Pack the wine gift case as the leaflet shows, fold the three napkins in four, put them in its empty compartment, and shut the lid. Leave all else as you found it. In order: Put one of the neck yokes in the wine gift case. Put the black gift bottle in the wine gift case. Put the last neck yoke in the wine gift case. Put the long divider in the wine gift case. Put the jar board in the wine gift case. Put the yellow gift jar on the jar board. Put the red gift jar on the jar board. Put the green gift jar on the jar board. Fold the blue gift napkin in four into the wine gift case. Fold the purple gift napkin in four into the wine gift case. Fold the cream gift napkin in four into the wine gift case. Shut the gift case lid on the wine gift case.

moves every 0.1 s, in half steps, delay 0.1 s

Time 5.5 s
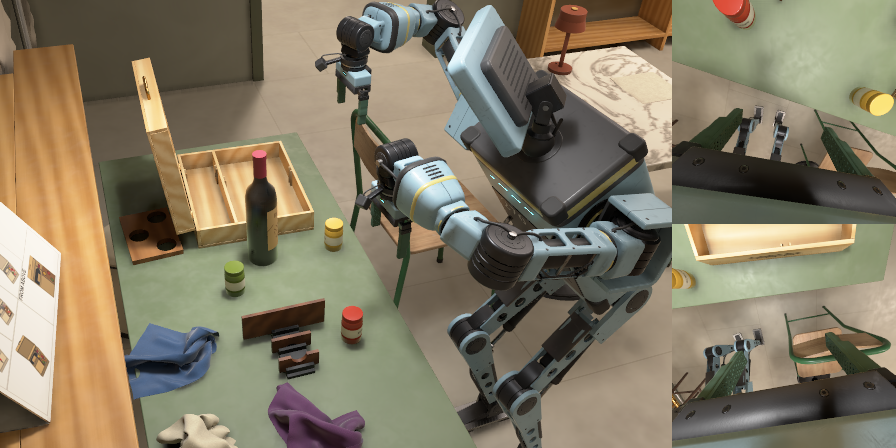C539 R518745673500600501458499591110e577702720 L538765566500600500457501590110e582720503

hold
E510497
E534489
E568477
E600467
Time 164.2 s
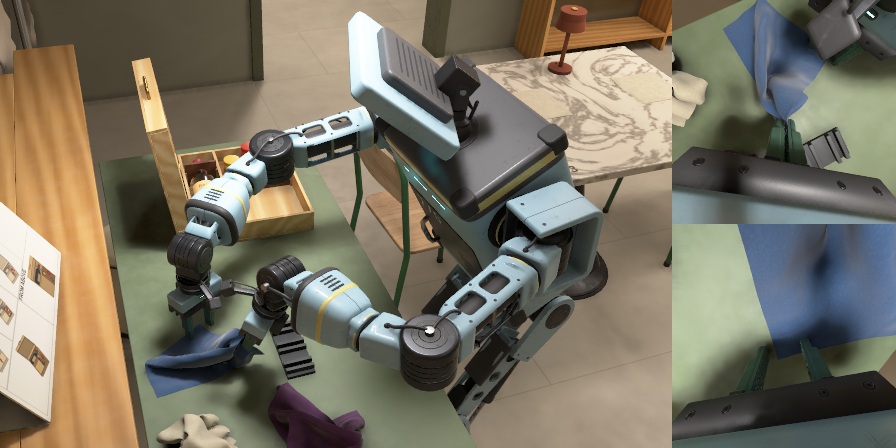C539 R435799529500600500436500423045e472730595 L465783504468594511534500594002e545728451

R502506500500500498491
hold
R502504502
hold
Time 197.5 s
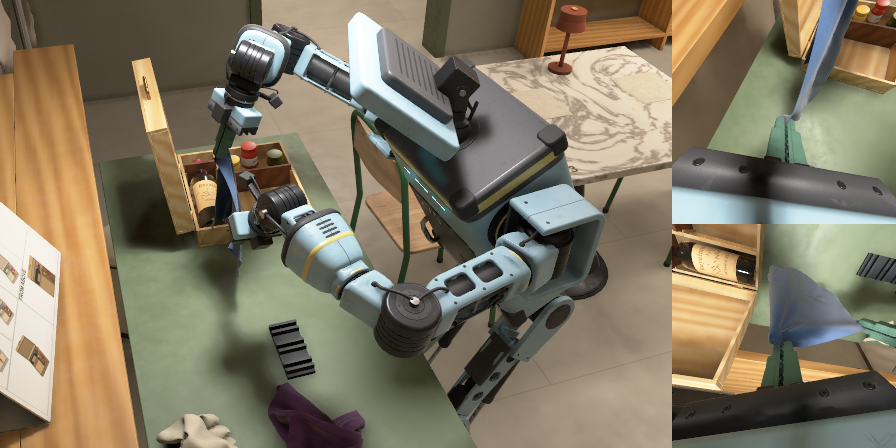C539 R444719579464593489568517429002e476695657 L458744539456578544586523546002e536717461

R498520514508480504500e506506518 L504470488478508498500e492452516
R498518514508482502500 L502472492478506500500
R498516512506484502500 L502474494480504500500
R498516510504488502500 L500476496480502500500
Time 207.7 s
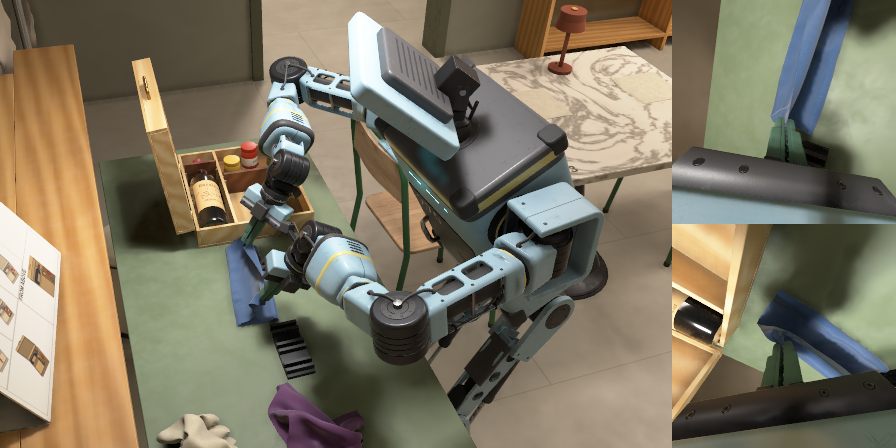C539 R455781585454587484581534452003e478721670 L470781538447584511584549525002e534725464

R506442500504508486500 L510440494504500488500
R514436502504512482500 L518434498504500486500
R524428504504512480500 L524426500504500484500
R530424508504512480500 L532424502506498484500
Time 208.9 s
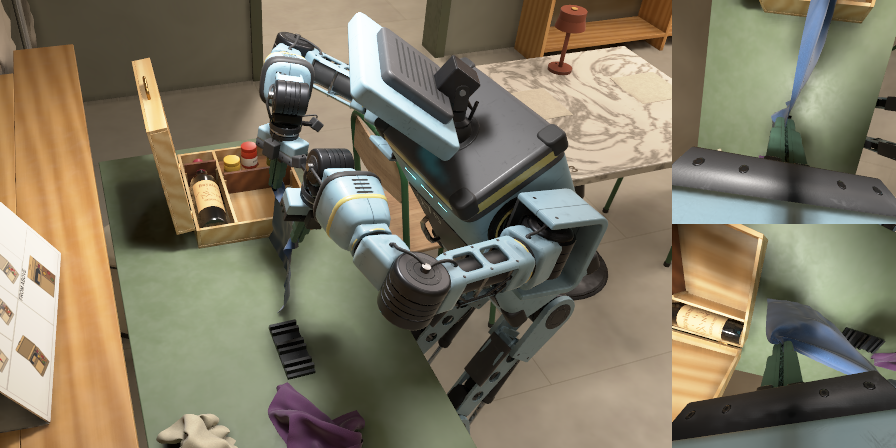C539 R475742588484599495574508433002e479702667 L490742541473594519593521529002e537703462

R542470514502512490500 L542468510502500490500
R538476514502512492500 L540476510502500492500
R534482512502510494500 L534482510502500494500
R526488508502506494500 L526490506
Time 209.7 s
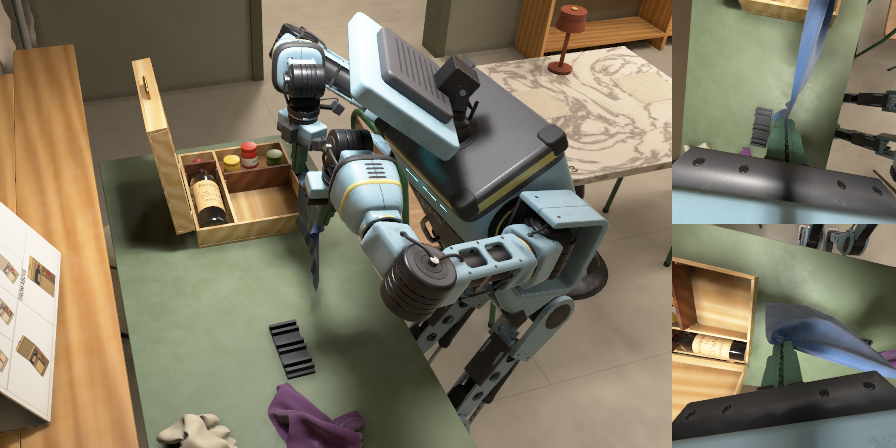C539 R486736592492600497567503426002e481699668 L501736544479596521595514529002e538699462

hold
hold
hold
hold
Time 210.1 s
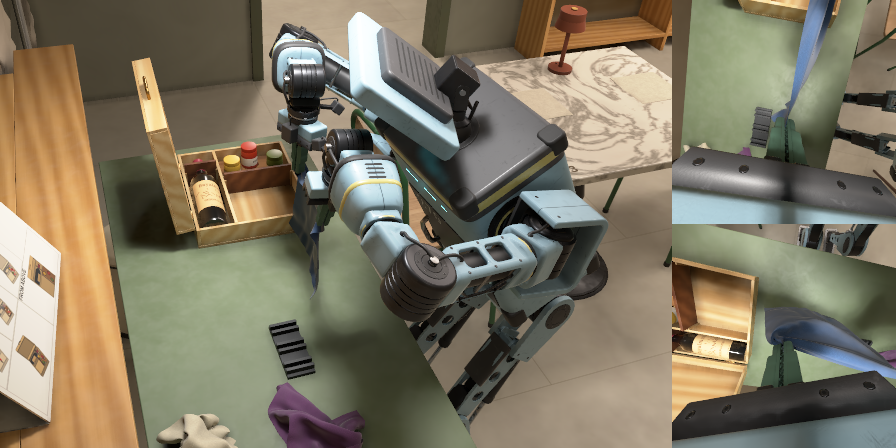C539 R486736592492600497567503426002e481699668 L500736544479596521595514529002e538699462

hold
hold
hold
hold
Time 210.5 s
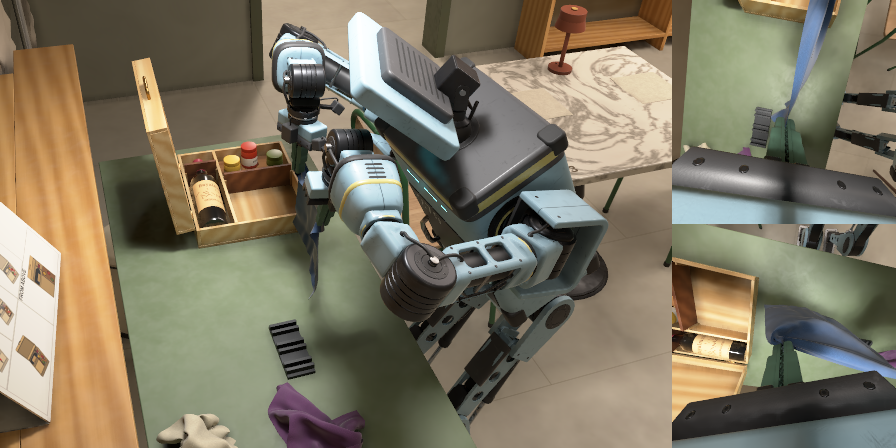C539 R486736592492600497567503426002e481699668 L500736544479596521595514529002e538699462

hold
hold
hold
hold
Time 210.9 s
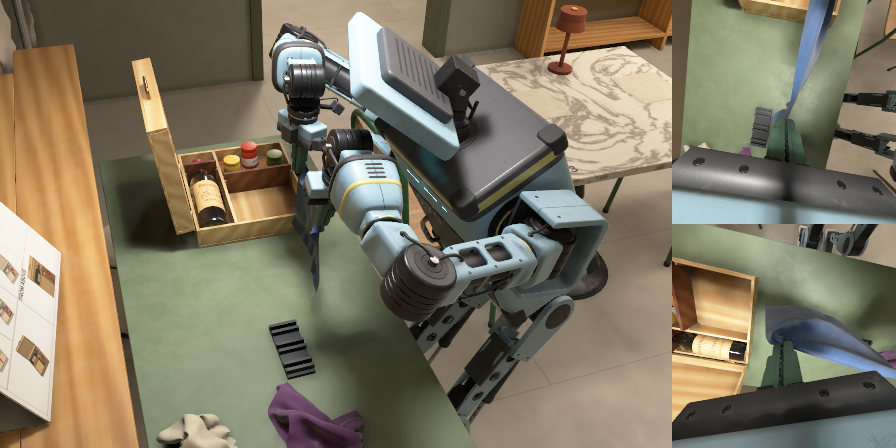C539 R486736592492600497567503426002e481699668 L500736544479596521595514529002e538699462

hold
hold
hold
hold
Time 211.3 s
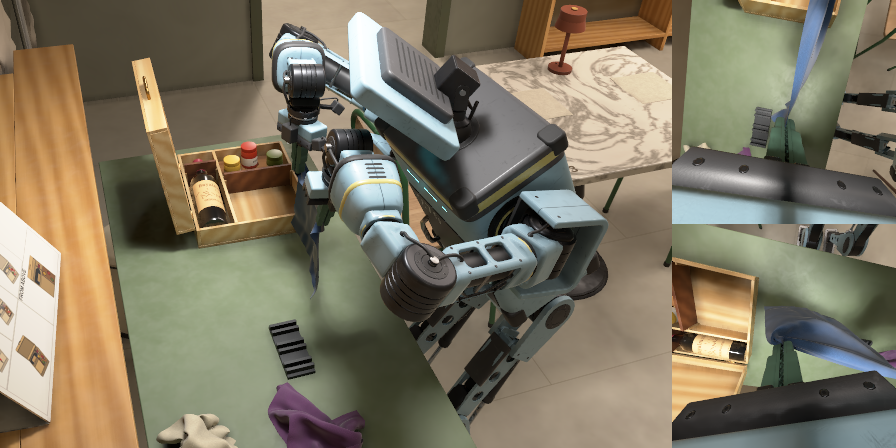C539 R486736592492600497567503426002e481699668 L500736544479596521595514529002e538699462

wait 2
R496502500502502500500 L496504498
R490506498502504498500 L490508496
R482512496500506498500 L484512494
R476516494500506498500 L478514492
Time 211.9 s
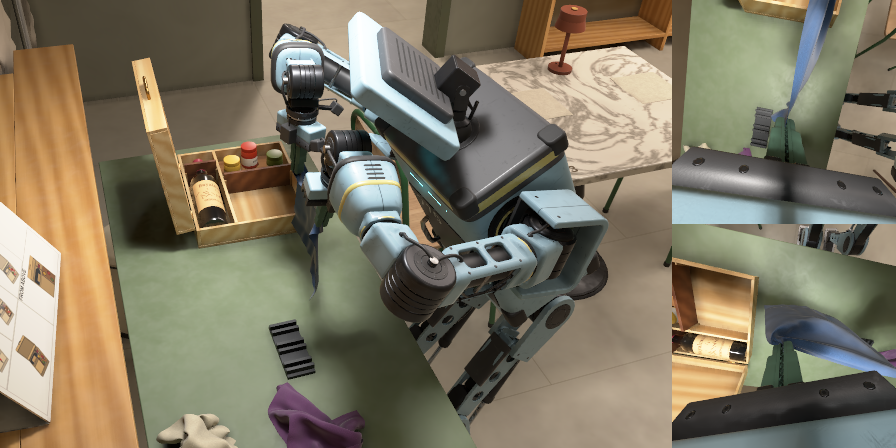C539 R484737591492600497566503425002e480699667 L499737544479596521595514529002e538700462

R474518494502508498500 L474518492
R474518492502508500500 L472520492
R470520492502508500500 L472520490e498508500
R468522492502508500500 L470520490
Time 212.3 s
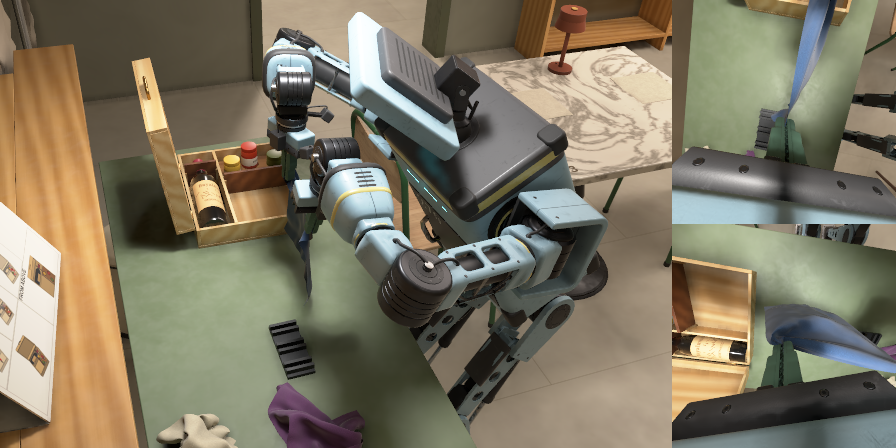C539 R479741589493600498562502422002e479702666 L493741542480596520595514529002e537703462

R466522490504508502500 L468520488500500502500
R466522490506508502500 L466524488
R462524488506508502500e490498482 L462526488500498504500
R460528488506510502500e490500482 L460526488
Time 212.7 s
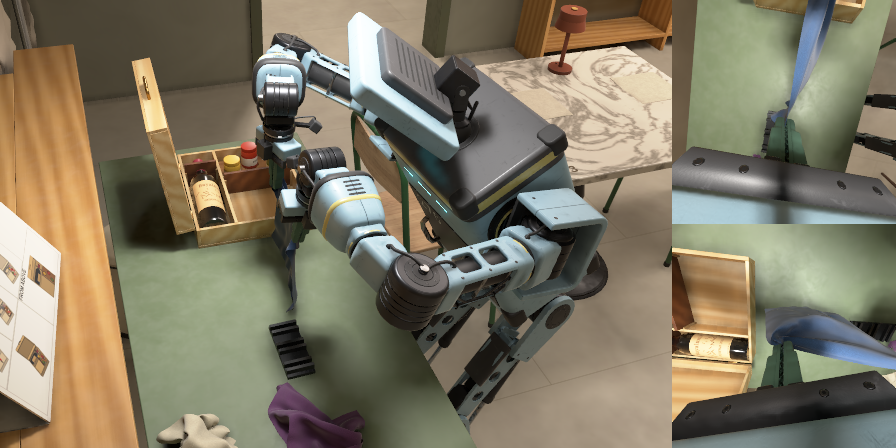C539 R471745587493600501558505419002e476703662 L486746540479596520595515529002e536706463

R460528488506508502500 L460528486500500504500
R460530490506508502500 L462530486498500504500
R460532488506508504500 L460532488498500506500
R462536488508508504500 L462536488500500506500
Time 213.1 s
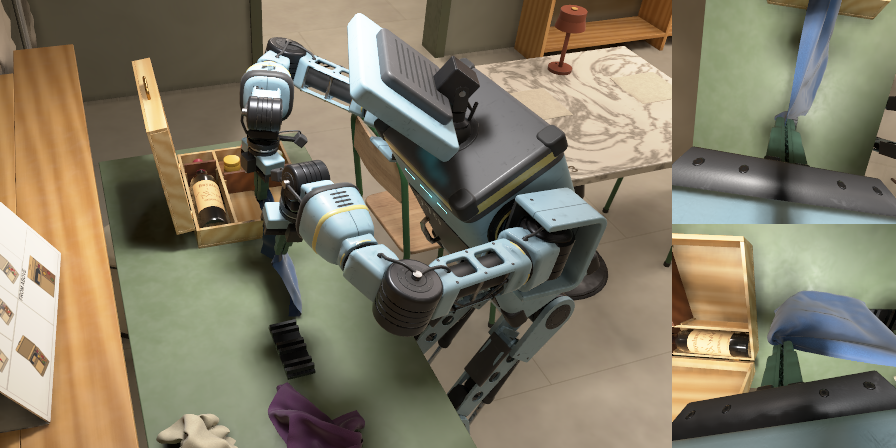C539 R463752584492600505553509416002e474705657 L478751537476595519594518529002e534710464

R460538488510508504500 L462538488500500506500
R458540488508508504500 L460540486498498506500e496516504
R458542488508508504500 L458542486498498506500
R458542488508508506500 L458542488500500506500
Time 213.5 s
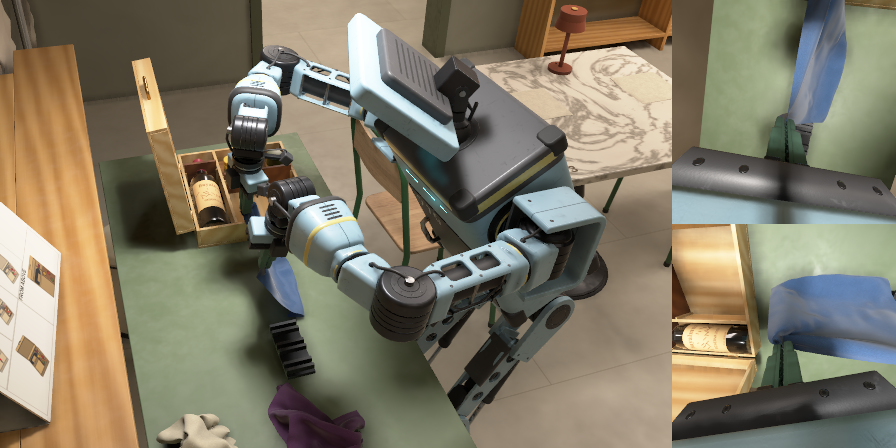C539 R454760582490599512548515414002e471707651 L469760534472594518593523529002e533714465

R456546486508508506500 L456548486498500508500
R454548486508508504500 L454550486498500510500
R452550486508508504500 L452550486498500510500
R452552486508508506500 L452552484498500508500
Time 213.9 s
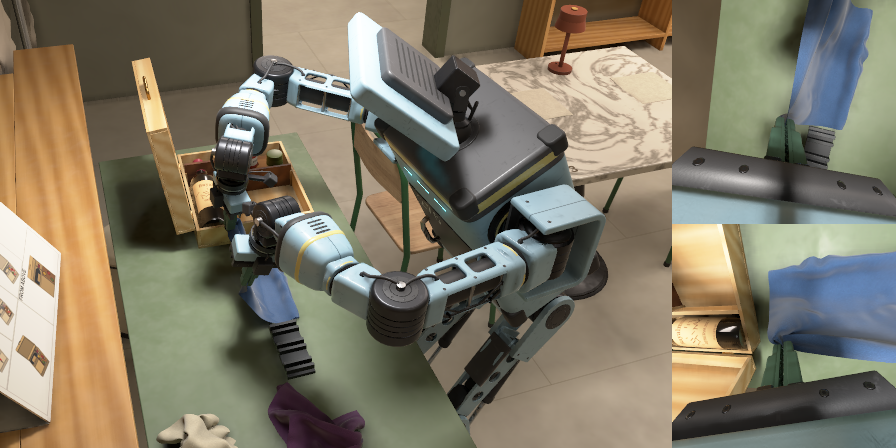C539 R444770579488598518543522412002e468712643 L459770531466593516592528528002e531721467

R452550486508508506500e490514454 L452550484498500508500
R452550484508508504500 L454548484498500510500
R452548484506508506500 L454544486498498510500
R452552484504508506500 L454542486498498508500e492520520
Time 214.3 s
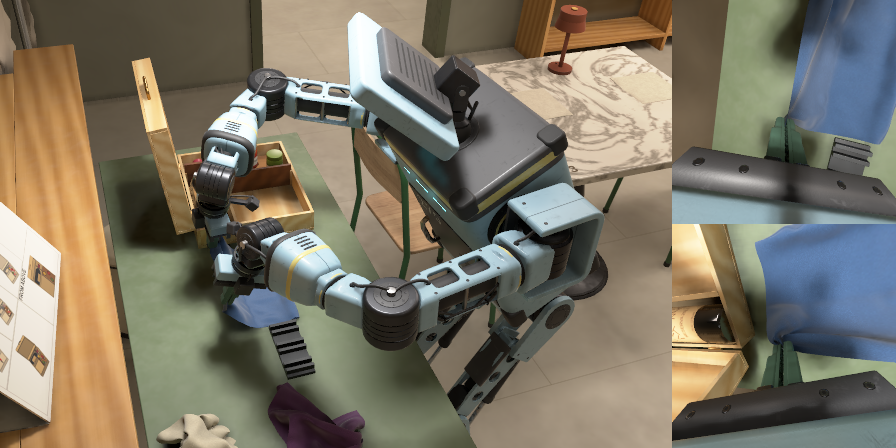C539 R434780575486596524537528411002e466716633 L449780528461591515590534528002e530727471

R450550486504508506500 L456538486498500508500e490518522
R450548486504506504500 L456536486498500508500e492520522
R456542486504506504500 L462532488498500508500
R462536488504506504500 L468526490498500506500
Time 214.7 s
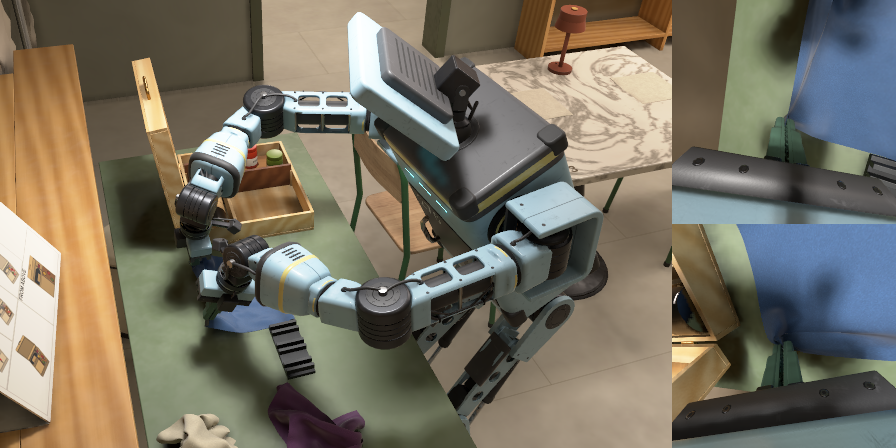C539 R424791572485595528532532411002e465722623 L439788525457589513588539527002e527731476

R470526492504504504500 L476518490500500506500
R480518496502504504500 L482512494
R490510498
R496504500 L498502498
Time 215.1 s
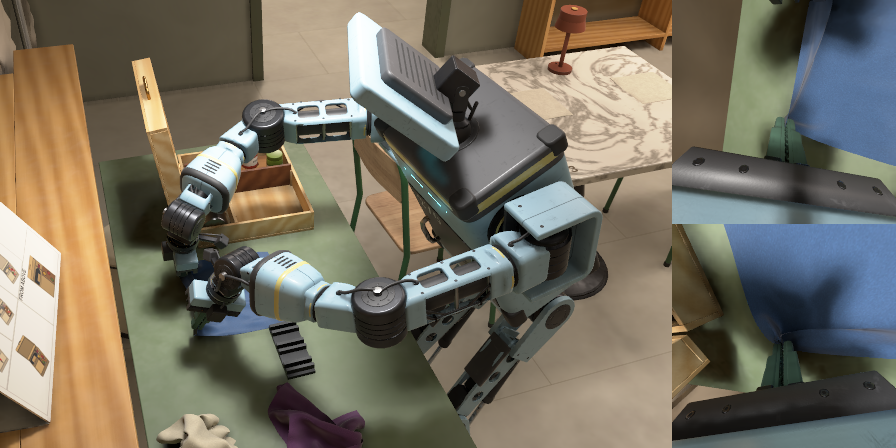C539 R418796570484594530528534410002e466725617 L434792524454588513587542527002e527733479

hold
hold
R492504506500500500507
R488506510500500500522
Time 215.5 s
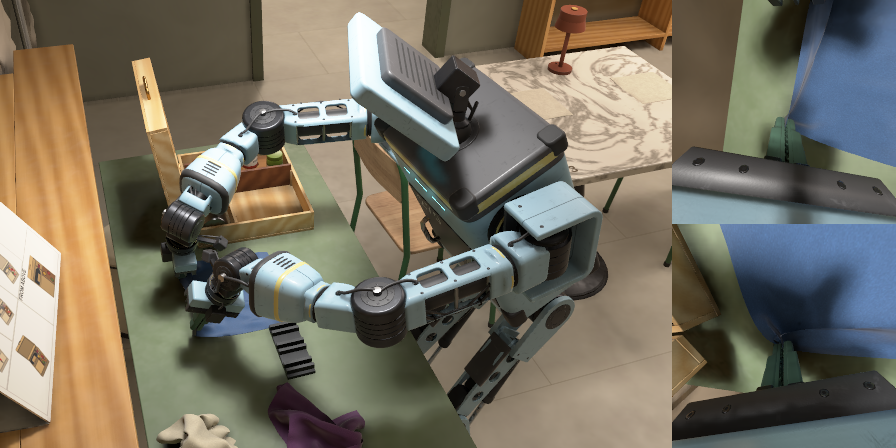C539 R418796570483594530528534410002e466725617 L435792524454588513587542527002e527733479

R488502512
R490490510500500500506
R492472504500506502500
R496460498500516504504
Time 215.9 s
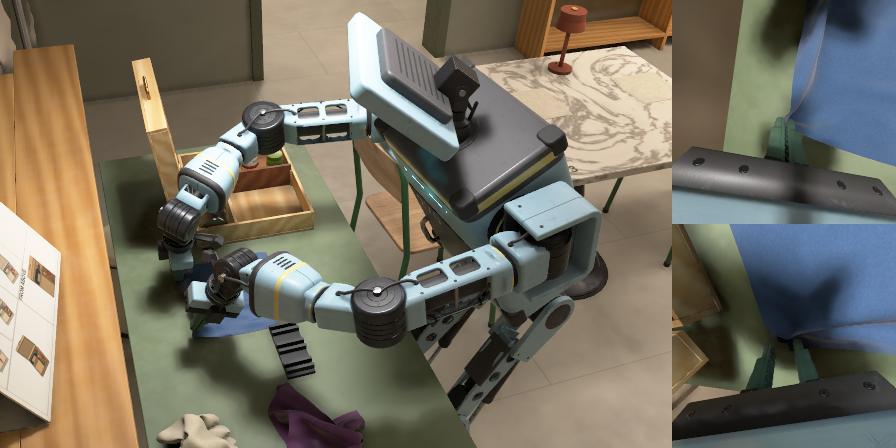C539 R415795573484594530527534410027e466724618 L435792523454588513587542527002e527733479

R500456494498524506500
R500462496496528506500
R500474498496532508500e500482494
R500490500498534512500
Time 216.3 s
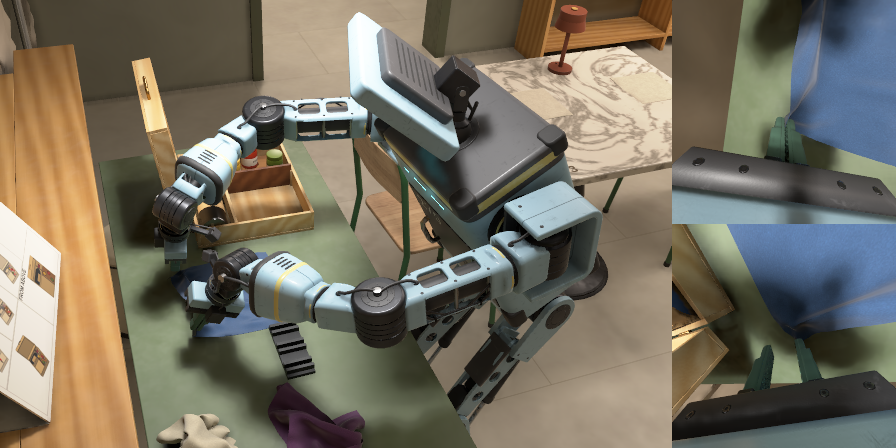C539 R415786572485594531508532406031e466720617 L435792523454588513587542527002e527733479

R500498500498532512500
R500500502498532512504
R500498502498534512500
R500500500498534512500
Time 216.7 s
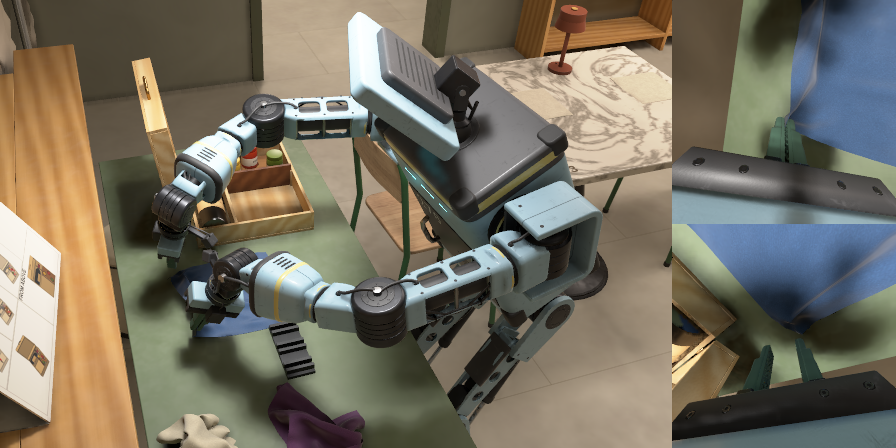C539 R415785572484593533481530407035e466720617 L435792524454588513587542527002e527733479

R500500500498534512500
R500500502498532512500
R500500502496532512500
R500500502496534510504
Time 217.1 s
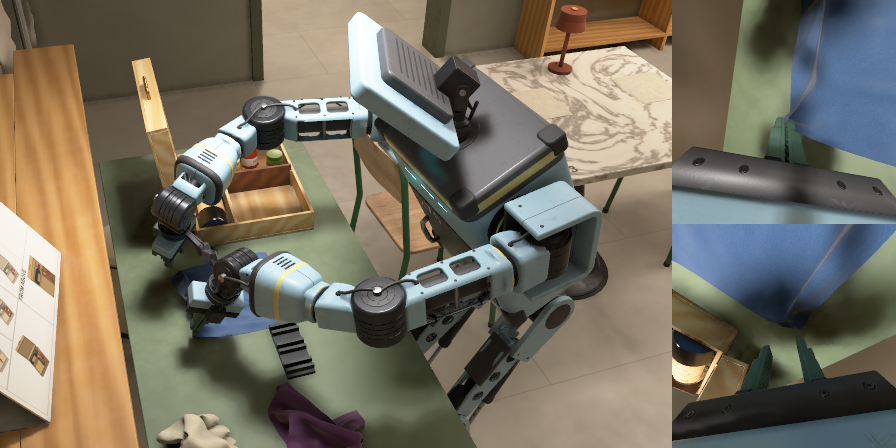C539 R415785572484592535455525414035e466721616 L435792524454588513587542527002e527733479

R500498502498534510500
R502498502498534512500e500494494
R502500502498532512500
R500500502498532512500
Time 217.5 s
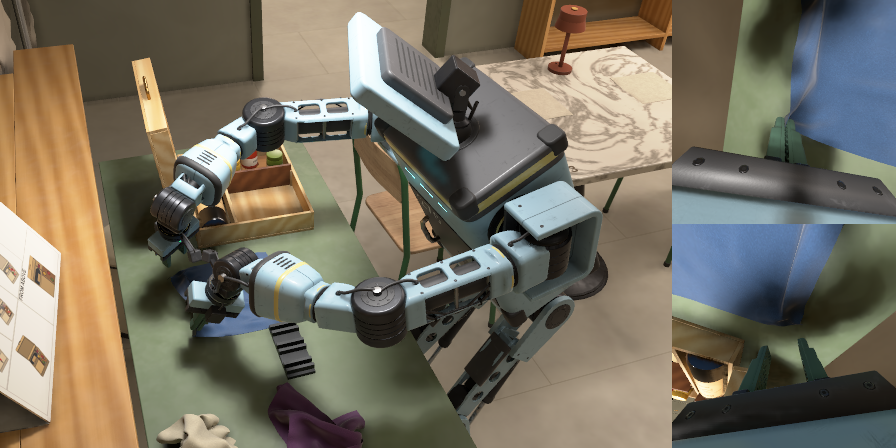C539 R415785573485592537433518428039e466721615 L435792523454588513587542527002e527733479

R500500500498534512500
R500500500496534512504
R502500502496532512500
R502500504498532512500
